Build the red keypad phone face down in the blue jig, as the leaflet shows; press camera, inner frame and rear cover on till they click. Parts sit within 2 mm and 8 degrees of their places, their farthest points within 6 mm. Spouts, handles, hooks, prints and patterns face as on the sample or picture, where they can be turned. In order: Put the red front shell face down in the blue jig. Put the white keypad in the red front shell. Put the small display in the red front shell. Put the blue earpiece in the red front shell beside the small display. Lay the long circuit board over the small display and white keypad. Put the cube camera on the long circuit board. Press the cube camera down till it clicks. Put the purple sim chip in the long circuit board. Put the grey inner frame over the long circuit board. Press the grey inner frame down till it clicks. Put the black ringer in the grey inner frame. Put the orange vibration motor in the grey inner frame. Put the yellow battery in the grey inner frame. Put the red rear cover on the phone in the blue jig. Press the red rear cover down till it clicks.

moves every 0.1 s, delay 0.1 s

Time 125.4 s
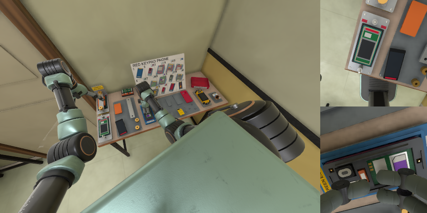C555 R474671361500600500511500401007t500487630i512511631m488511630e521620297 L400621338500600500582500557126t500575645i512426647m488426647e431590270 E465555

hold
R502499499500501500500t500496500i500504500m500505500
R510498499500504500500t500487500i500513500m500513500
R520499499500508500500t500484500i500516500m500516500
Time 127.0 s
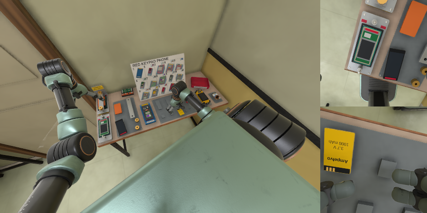C555 R529672363499600499416498445040t500471629i512528631m488527630e579616300 L400621338500600500582500557126t500575645i512426647m488426647e431590270 E465555

R523503499500511500500
R513504499500506500500
R505503498
hold
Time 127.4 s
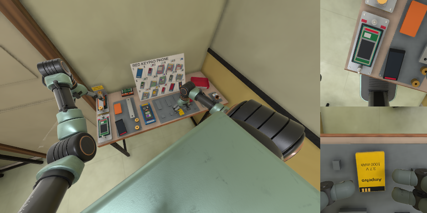C555 R540674363498600499408498461040t500471629i512528631m488527630e590609301 L400621338500600500582500557126t500575645i512426647m488426647e431590270 E465555

hold
hold
R500504499
R500510499
R500511499
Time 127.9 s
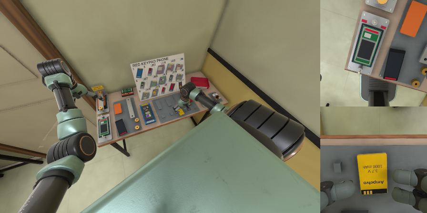C555 R541675363498600499408498462040t500471629i512528631m488527630e590609300 L400621338500600500582500557126t500575645i512426647m488426647e431590270 E465555

R499509499
R500505499
R500502499
hold
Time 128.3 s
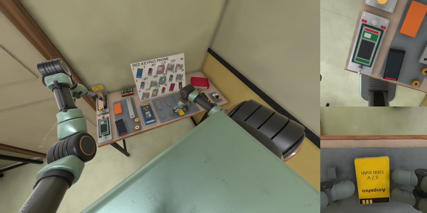C555 R541679363498600499408498461040t500471629i512528631m488527630e588611299 L400621338500600500582500557126t500575645i512426647m488426647e431590270 E465555

hold
R500499498
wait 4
R499498499
hold
hold
R500499498
hold
Rt500507500i500495500m500495500
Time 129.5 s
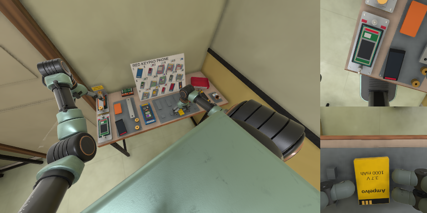C555 R540679363498600499408498461040t500471629i512528631m488527630e587612299 L400621338500600500582500557126t500575645i512426647m488426647e431590270 E465555

hold
Ri500495500m500495500
Rt500498500i500499500m500500501
Rt500500499i500499499m500499499
Rt500501498i500498499m500498499
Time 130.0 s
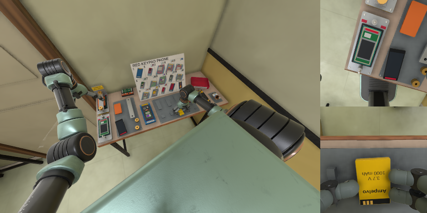C555 R540679363498600499408498461032t500475630i512524631m488524631e587612299 L400621338500600500582500557126t500575645i512426647m488426647e431590270 E465555

R500496499t500503499i500497499m500497499
R500491499m500497499
R492486498t500504499i500496499m500496499
R479484496t500505498
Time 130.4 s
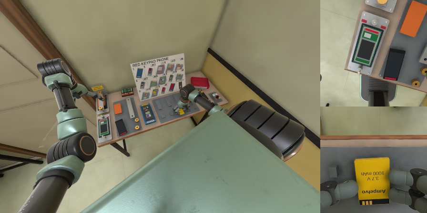C555 R540677363499600499408498461031t500475629i512523630m488523630e588611299 L400621338500600500582500557126t500575645i512426647m488426647e431590270 E465555

R463485494500501500500i500496499
R452487493m500496499
R445490492500501500500
R443492492500501500500
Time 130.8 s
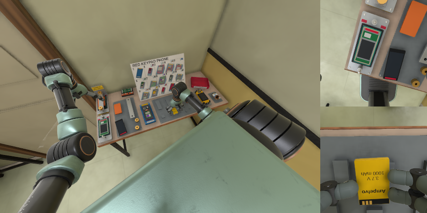C555 R524672361498600499407498462031t500475630i512523631m488523631e576618298 L400621338500600500582500557126t500575645i512426647m488426647e431590270 E465555

R443495492500502500500
R445496492
R445497492500501500500
R443498492501502500500
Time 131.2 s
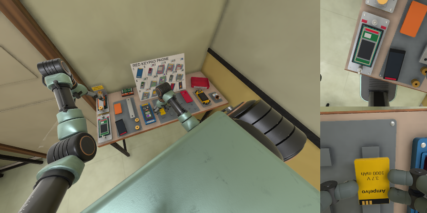C555 R500670358498600499407498464031t500475630i512523631m488523631e550625295 L400621338500600500582500557126t500575645i512426647m488426647e431590270 E465555

R448500492
R458501493
R469502495500500500500
R483503497
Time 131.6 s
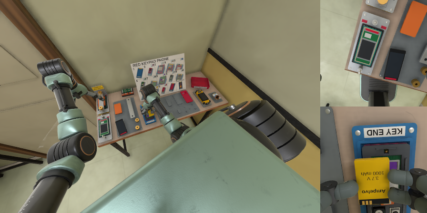C555 R481671356499600499406499466031t500475630i512523631m488523631e528624291 L400621338500600500582500557126t500575645i512426647m488426647e432590270 E465555

R493503499
hold
hold
hold
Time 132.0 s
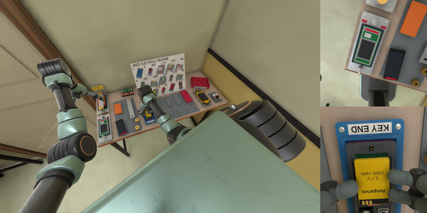C555 R477672355499600499406499466031t500475630i512523631m488523631e524623291 L400621338500600500582500557126t500575645i512426647m488426647e431590270 E465555

R500499498
R500501498
R500504498
R501505498
R501504498
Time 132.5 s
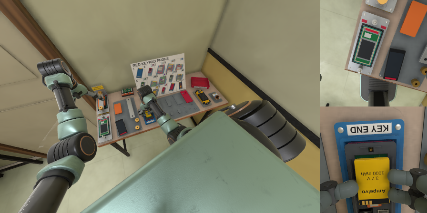C555 R477673355499600499406498466031t500475630i512523631m488523631e524623291 L400621338500600500582500557126t500575645i512426647m488426647e432590270 E465555

R501503499
R500502499
hold
R500499499
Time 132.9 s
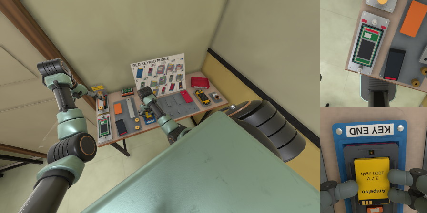C555 R477675355499600499406499466031t500475630i512523631m488523631e524624291 L400621338500600500582500557126t500575645i512426647m488426647e432590270 E465555

hold
hold
hold
R500499500
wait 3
Rt500503499i500498499m500498499
Rt500499500i500499500m500499500
Rt500498500i500502500m500502500
Ri500503500m500503500
Rt500498500
hold
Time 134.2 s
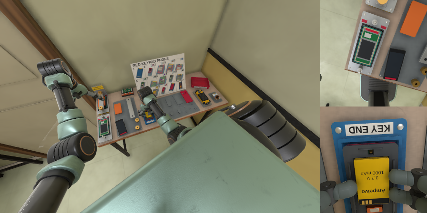C555 R477675355499600499406499466035t500473629i512525631m488525631e524623291 L400621338500600500582500557126t500575645i512426647m488426647e432590270 E465555

R501498499
R501495499
R501492499
R500490499t500501500
R500492498
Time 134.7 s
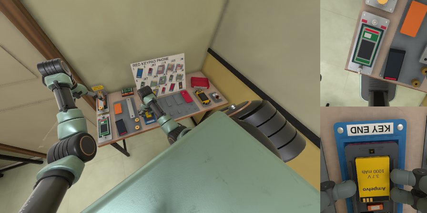C555 R477673355499600499406498466036t500472629i512526631m488526631e524623291 L400621338500600500582500557126t500575645i512426647m488426647e431590270 E465555

R500495498
hold
hold
R500500500t500504500i500496500m500496500
R500502500t500505500i500495500m500495500
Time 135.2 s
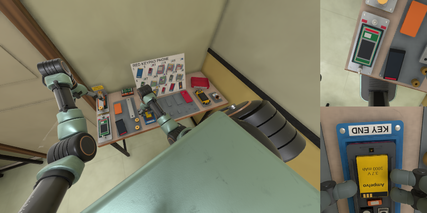C555 R477672355499600499406498466036t500473629i512526631m488526631e524623291 L400621338500600500582500557126t500575645i512426647m488426647e432590270 E465555

R500502499i500495500m500495500
R500502499500500499500t500503500i500495500m500495500
R501502499501500499500i500495500m500495500
R500502499t500502500
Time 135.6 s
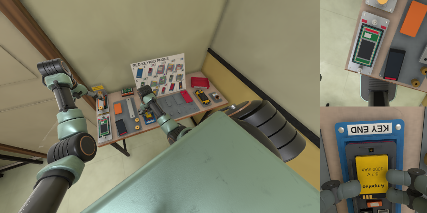C555 R477673355499600499406499466025t500478629i512520631m488521631e524623291 L400621338500600500582500557126t500575645i512426647m488426647e431590270 E465555

R500504498t500503500i500498500m500498500
R500506499t500500499i500498499m500498499
R501506499t500502498i500497498m500497498
R501503499t500500499i500499500m500499500
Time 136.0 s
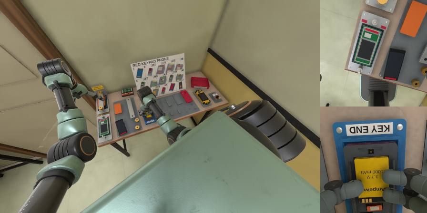C555 R477675355500600500406500466019t500480629i512517631m488517631e524623291 L400621338500600500582500557126t500575645i512426647m488426647e432590270 E465555

R501502499t500502500i500499500m500499500
Rt500502500i500499500m500499500
hold
hold
R501497499t500500501i500501501m500501501
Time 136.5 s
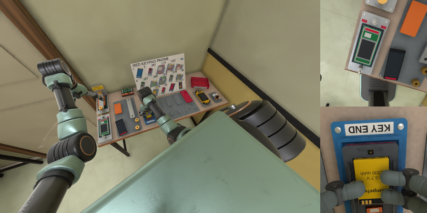C555 R477675355499600500406499466015t500483628i512515629m488515629e524623291 L400621338500600500582500557126t500575645i512426647m488426647e431590270 E465555

R501493499t500499501i500502501m500502501
R501489499t500498501i500503501m500503501
R500487499t500498501i500503501m500503501
R500491499t500498501
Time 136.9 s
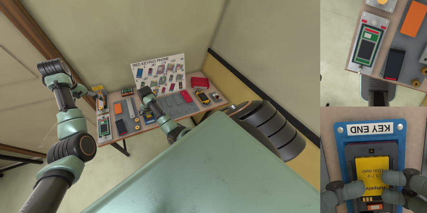C555 R477673355500600500406500466017t500482628i512516630m488516630e524623290 L400621338500600500582500557126t500575645i512426647m488426647e431590270 E465555

R500495499
Ri500501500m500501500
hold
hold
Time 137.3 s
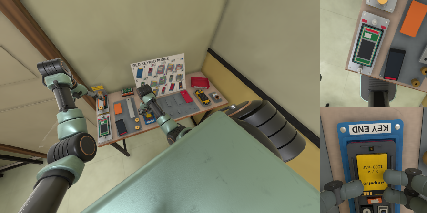C555 R477671355500600500406500466021t500480629i512518631m488518631e523623291 L400621338500600500582500557126t500575645i512426647m488426647e432590270 E465555

hold
Rt500498502i500502502m500502502
Rt500487511i500514511m500514511
Rt500469517i500534517m500534517
Rt500455514i500542514m500542514
Rt500461505i500537505m500537505
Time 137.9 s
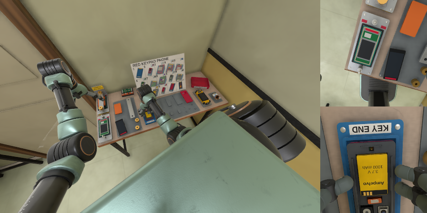C555 R477671355500600500406500466065t500459644i512541646m488541646e523623291 L400621338500600500582500557126t500575645i512426647m488426647e432590270 E465555

Rt500475499i500521500
Rt500488498i500513498m500513498
hold
hold
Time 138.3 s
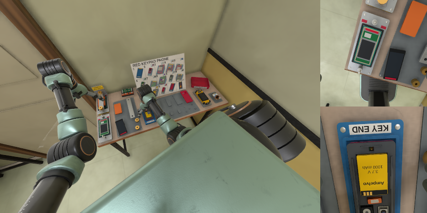C555 R477671355500600500406500466126t500426646i512572647m488572647e523623291 L400621338500600500582500557126t500575645i512426647m488426647e432590270 E465555

R507495503t500509500i500492500m500491500
R515491507t500512500i500488500m500488500
R527491514t500511499i500489499m500489499
R536493520t500508499i500490499m500490499
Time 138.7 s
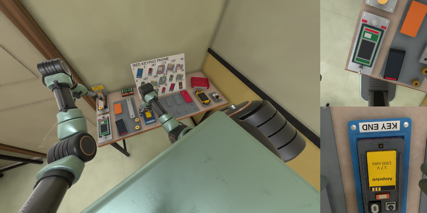C555 R481669357500600500406500466112t500435646i512564647m488564647e526623292 L400621338500600500582500557126t500575645i512426647m488426647e432590270 E465555

R542494524t500507500i500489500m500489500
R544495525t500506500i500488500m500488500
R544496525t500506500i500488500m500488500
R544497525t500507500i500489500m500489500
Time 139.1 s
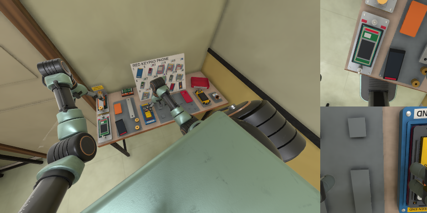C555 R498667368500600500406500466090t500443646i512550647m488550647e540623301 L400621338500600500582500557126t500575645i512426647m488426647e431590270 E465555

R543497525t500508500i500495500m500495500
R544498525t500508500i500496500m500496500
R545498525t500509500
R544499524t500502500i500494500m500494500
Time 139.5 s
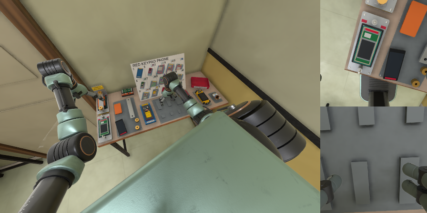C555 R517667379499600500406499466073t500452646i512543647m488543647e556618310 L400621338500600500582500557126t500575645i512426647m488426647e431590270 E465555

R544499524i500499500m500499500
R543499524t500500499
R544500525t500510499i500495499m500495499
R543501525t500503500i500501500m500501500
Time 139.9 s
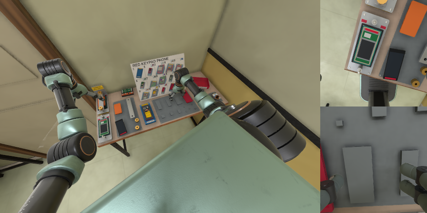C555 R535667390499600500406499466069t500455645i512540647m488540647e568611316 L400621338500600500582500557126t500575645i512426647m488426647e431590270 E465555

R543502524
R542503523
R532507517t500499500
R523511512
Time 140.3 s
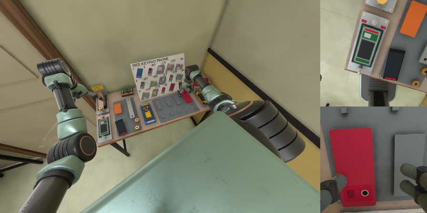C555 R553669400499600499406499466066t500458646i512541647m488541647e573604322 L400621338500600500582500557126t500575645i512426647m488426647e431590269 E465555

R510508504
hold
hold
hold
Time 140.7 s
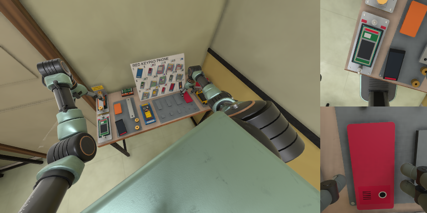C555 R557672402499600500406499466066t500458646i512541647m488541647e572602325 L400621338500600500582500557126t500575645i512426647m488426647e431590269 E465555

R500504499
R500510499500500499500
R499511498
R499508499
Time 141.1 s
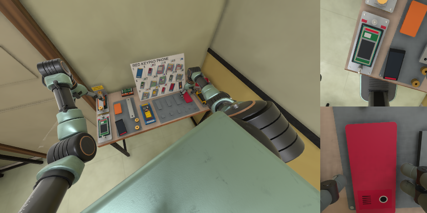C555 R557675402500600499406500466066t500458645i512541647m488541647e571602325 L400621338500600500582500557126t500575645i512426647m488426647e431590270 E465555

R499504499
R500502498
hold
hold
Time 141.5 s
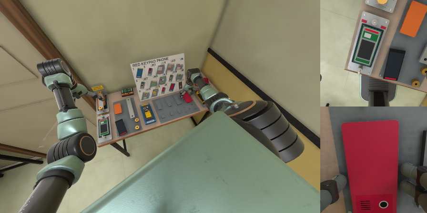C555 R557677403500600500406500466066t500458645i512541647m488541647e569603325 L400621338500600500582500557126t500575645i512426647m488426647e431590269 E465555

hold
Rt500504500i500496500m500496500
Rt500505500i500495500m500495500
Rt500505500i500495500m500495500
Rt500505500i500495500m500495500
Rt500501500i500495500m500495500
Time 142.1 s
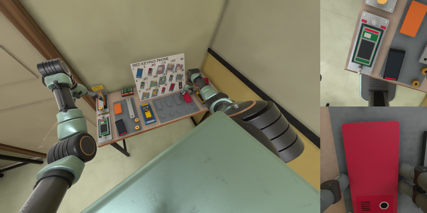C555 R557677402500600500406500466058t500462646i512537647m488537647e569603325 L400621338500600500582500557126t500575645i512426647m488426647e431590269 E465555

Rt500502500i500498500m500498500
Rt500506499i500497499m500497499
Rt500509498i500497499m500497499
Ri500495499m500495499
Rt500507499
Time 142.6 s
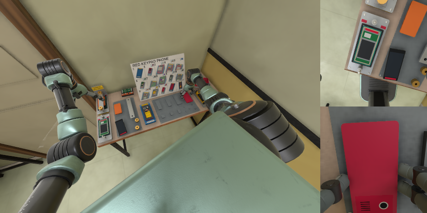C555 R557677402500600500406500466057t500462645i512536646m488536646e569603325 L400621338500600500582500557126t500575645i512426647m488426647e431590269 E465555

hold
hold
R500493498
R498488497
R489485493
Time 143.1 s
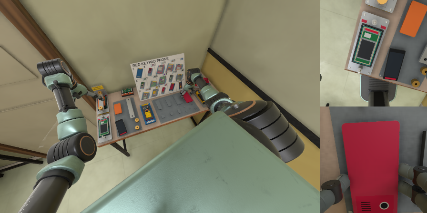C555 R557676402500600500406500466056t500463645i512536646m488536646e570603325 L400621338500600500582500557126t500575645i512426647m488426647e431590269 E465555

R476485487
R464486480
R457489476
R454492474
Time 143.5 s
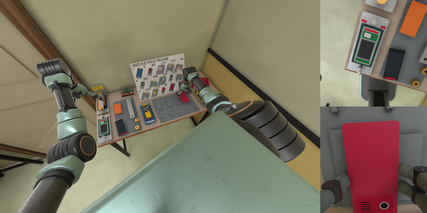C555 R546671397500600500406500466056t500463645i512536646m488536646e571605322 L400621338500600500582500557126t500575645i512426647m488426647e431590269 E465555

R453494474
R453495475
R452495475
R453496475
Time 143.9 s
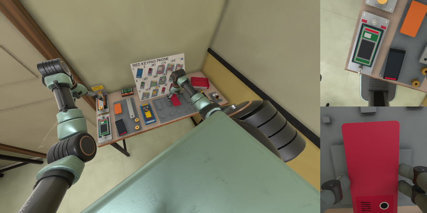C555 R527669387501600500406501466056t500463645i512536646m488536646e564613316 L400621338500600500582500557126t500575645i512426647m488426647e431590270 E465555

R454496475
R453497474
R453498474
R452498474
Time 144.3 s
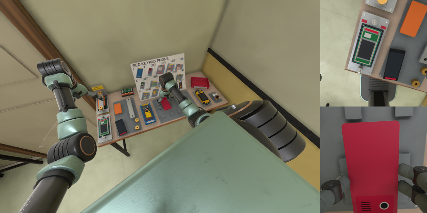C555 R507668376500600500406500466056t500463645i512536646m488536646e550619310 L400621338500600500582500557126t500575645i512426647m488426647e431590270 E465555

R453498475
R453499475
R454500475
R461501479
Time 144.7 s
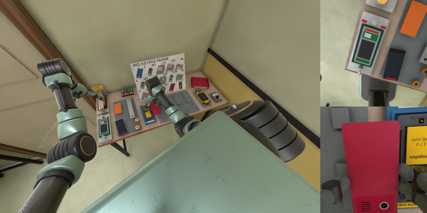C555 R487668366501600500406500466056t500463645i512536646m488536646e533622302 L400621338500600500582500557126t500575645i512426647m488426647e431590270 E465555

R469502483
R480503488
R490503493
R497502497
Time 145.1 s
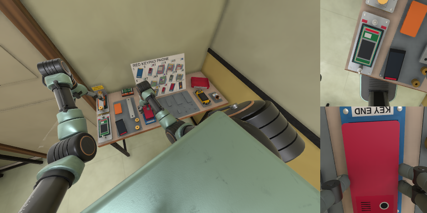C555 R476669361501600500406501466056t500463645i512536646m488536646e522621296 L400621338500600500582500557126t500575645i512426647m488426647e432590270 E465555

hold
hold
hold
hold
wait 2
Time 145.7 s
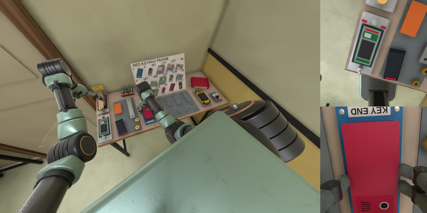C555 R475670360500600500406500466056t500463645i512536646m488536646e521621296 L400621338500600500582500557126t500575645i512426647m488426647e432590270 E465555

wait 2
R501502500
R501505500501500501500
R501505499
R501504498
R500503499
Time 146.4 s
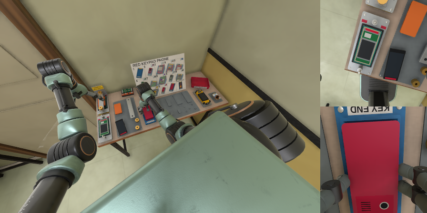C555 R475672360500600500406500466056t500463645i512536646m488536646e522621296 L400621338500600500582500557126t500575645i512426647m488426647e432590270 E465555

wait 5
R500499498
hold
hold
hold
Rt500503500i500497500m500497500
Rt500501500i500499500m500499500
Rt500499500i500502500m500502500
Rt500497500i500503500m500503500
Rt500496500i500504500m500504500
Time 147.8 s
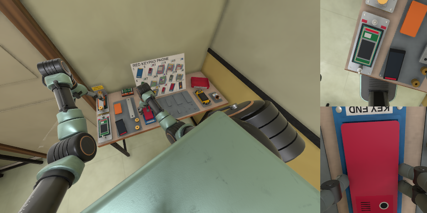C555 R475673360500600500406500466059t500461645i512537646m488537646e522621295 L400621338500600500582500557126t500575645i512426647m488426647e432590270 E465555

hold
hold
hold
R501497499i500501500m500501500
R501494499
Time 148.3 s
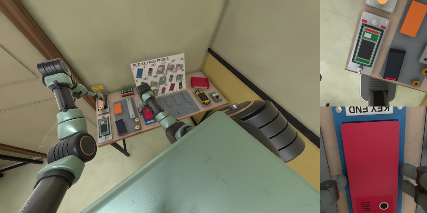C555 R475673360500600500406500466065t500458645i512540646m488540646e522621295 L400621338500600500582500557126t500575645i512426647m488426647e432590270 E465555

R500491499
R500488499
R500489499
hold
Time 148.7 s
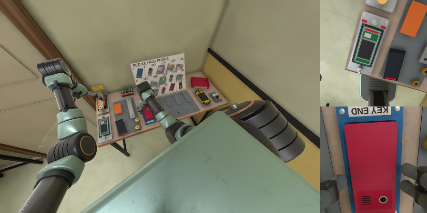C555 R475669360500600501406500466066t500458645i512541646m488541646e522621295 L400621338500600500582500557126t500575645i512426647m488426647e432590270 E465555

hold
R501499499
hold
Rt500509500i500492500m500492500
Rt500512500i500488500m500488500
Rt500512500i500488500m500488500
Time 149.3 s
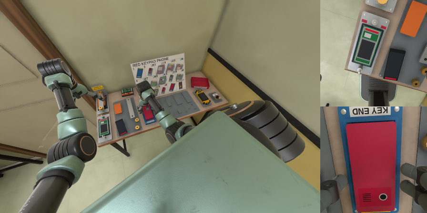C555 R475668360500600501406500466063t500460645i512540646m488540646e522621296 L400621338500600500582500557126t500575645i512426647m488426647e432590270 E465555

Rt500504500i500497500m500497500
R500500499500499500500t500507498i500495499m500495499
Rt500503500i500497500m500497500
Rt500504500i500496500m500495500
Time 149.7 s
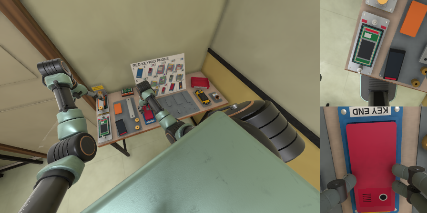C555 R475668360500600500406500465042t500471645i512530646m488530646e522621296 L400621338500600500582500557126t500575645i512426647m488426647e432590270 E465555

Rt500501500i500499500m500499500
Rt500510497i500492498m500492498
Rt500500501i500498500m500498500
R501502499t500503500i500497500m500497500
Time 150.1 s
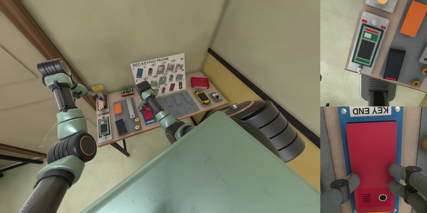C555 R475669360500600500406500465032t500476644i512525646m488525646e522621296 L400621338500600500582500557126t500575645i512426647m488426647e432590270 E465555

R501505499t500496501i500502501m500502501
R501507499499500499500t500497501i500501501
R500508499t500497501
R500511499500500500500t500497501m500502501
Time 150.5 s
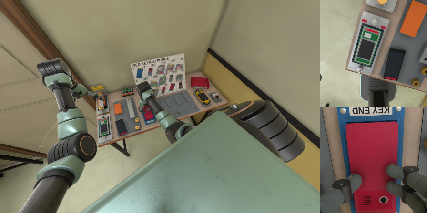C555 R475670361500600500406500465030t500477645i512523646m488523646e522621296 L400621338500600500582500557126t500575645i512426647m488426647e431590270 E465555

R501514499t500497501i500502501
R501515499i500503502m500503502
Rt500497502i500504502m500504502
Rm500505502
